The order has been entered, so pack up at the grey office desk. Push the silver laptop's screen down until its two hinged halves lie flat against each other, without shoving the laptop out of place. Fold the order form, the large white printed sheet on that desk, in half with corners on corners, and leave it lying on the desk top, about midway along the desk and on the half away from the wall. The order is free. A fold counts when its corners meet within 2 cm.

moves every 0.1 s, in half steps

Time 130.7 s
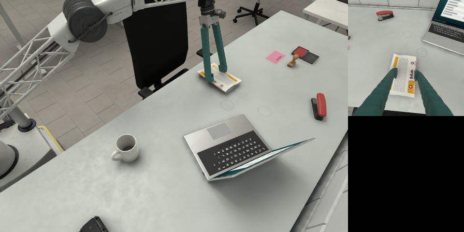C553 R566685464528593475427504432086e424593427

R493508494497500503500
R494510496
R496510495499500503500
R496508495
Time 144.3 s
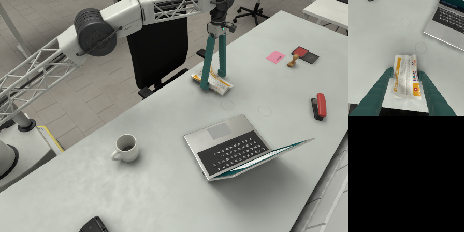C553 R562692459511599489428501430126e434600417

hold
hold
R499498498500500500492
hold
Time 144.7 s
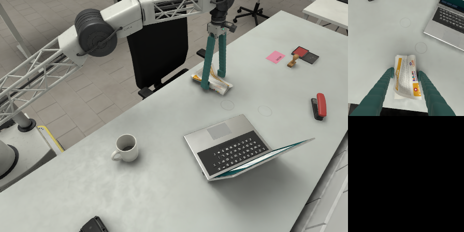C553 R562691459511599489429500430115e434600417

hold
hold
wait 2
R500498500500500500516
hold
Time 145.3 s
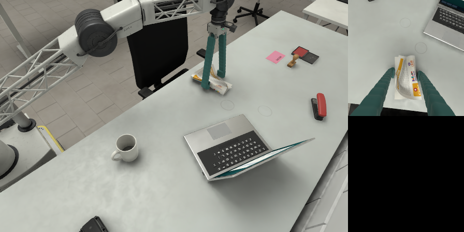C553 R562691459511599489429500430112e434601417

hold
hold
hold
hold
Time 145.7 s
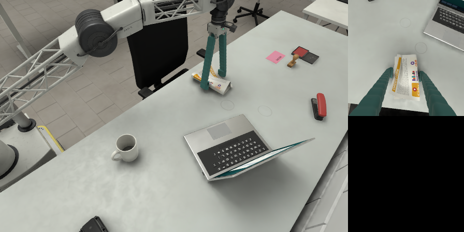C553 R562691459511599489428500430128e434601417

R498500501500500500516
hold
hold
hold
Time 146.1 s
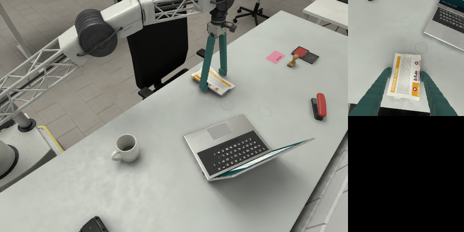C553 R562691459511599489428500430144e434601417

R499500498500500500516
hold
R499500498500500500525
hold
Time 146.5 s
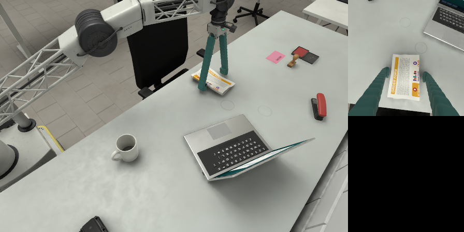C553 R562692459511599489428500430170e434601417

hold
hold
R500498500
R500496500
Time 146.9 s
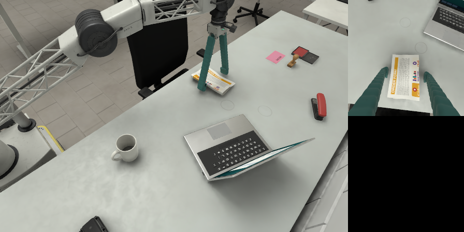C553 R562692459511599489428500430174e434601417

R500492500
R498490501
R498488501
R499478498
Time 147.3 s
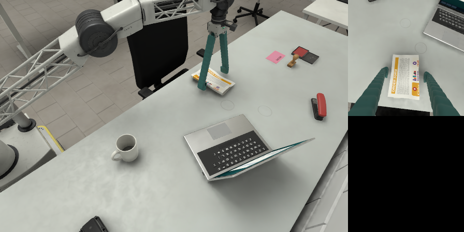C553 R562690459511599489429500430174e434601418

R499470498
R499466498
R498464501
R500466500
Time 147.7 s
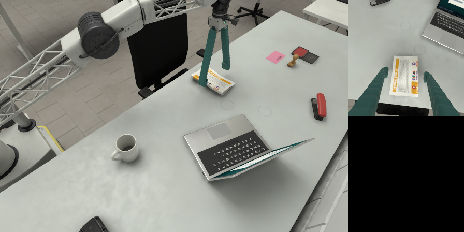C553 R562684459511599489429501430174e435603418

R499470498
R499484498
R497494499
hold
